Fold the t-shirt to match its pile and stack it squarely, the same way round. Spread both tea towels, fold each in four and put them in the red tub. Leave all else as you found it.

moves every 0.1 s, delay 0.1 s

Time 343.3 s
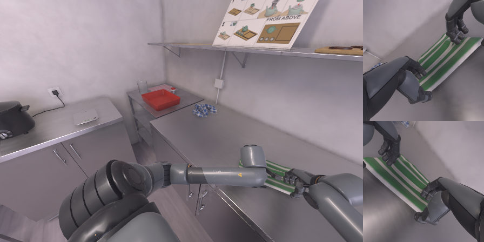C534 R621635318500600500537500593046t517516623i526578625m506578625r485578621e608593205 L585635337500600500437500422045t517484623i526422624m506422625r485421621e482614320 E549534

R500508501 L501508502
R500508501 L501508501
R500508500 L500508500
R500508500 L500507500
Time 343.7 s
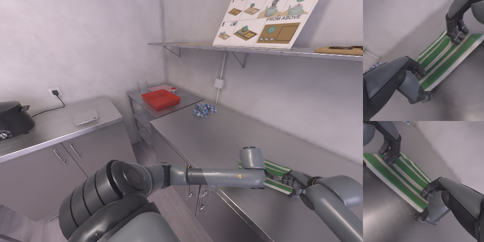C534 R621639319500600500537500593046t517516623i526578625m506578625r485578621e608594205 L585638338500600500437500422045t517484623i526422624m506422625r485421621e482615320 E549534

R500507500 L500506500
R500505500 L500505500
hold
hold
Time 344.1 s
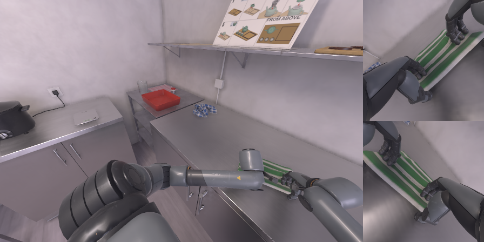C534 R621640319501600501537499593046t517516623i526578624m506578624r485578621e607595206 L586640338501600500437501422045t517484623i526422624m506422624r485421621e481616320 E549534

R501504500t500503500i500498500m500498500r500497500 L500504501t500497500i500502500m500503500r500503500
R501504501499500501500t500505500i500496500m500495500r500495500 L500503502t500495500i500504500m500505500r500505500
Ri500496500r500495500 Li500504500r500505500
R501504501t500504500i500496500m500496500r500495500 L501503502t500496500i500504500m500504500r500505500
Rt500504500i500496500m500496500r500495500 Lt500496500i500504500m500504500r500505500
